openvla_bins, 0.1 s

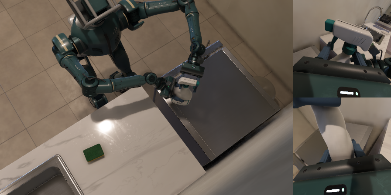R 193 -13 1584, 85 41 34, -29 89 -35, 56. L 203 -45 1473, -25 96 -9, -97 -25 4, 62. Camera 2502, 4 -35 -93

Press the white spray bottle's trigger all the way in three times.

128 128 128 128 128 128 111 128 128 128 128 128 128 93
